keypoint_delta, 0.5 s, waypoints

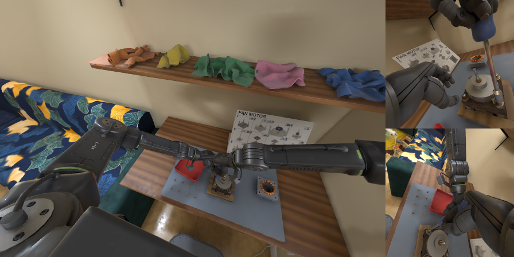R 102 506 245, -3 99 -12, -68 7 73, 19, tips 12 23 104, 20 52 105, 5 57 105, -8 36 46, -18 35 43. L 107 615 332, 42 89 -18, -87 33 -37, 26, tips 12 -20 104, 20 -59 106, 5 -58 105, -8 -34 55, -18 -33 50. Base. Camera 752, 0 71 70, 100 0 0

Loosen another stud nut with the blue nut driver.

R494501498521502536526499474t500509498i500499499m500493498r500499500l500500500 L500500500496502499503499503t500500500i500500499m500500500r500500500l500500499 B500500500
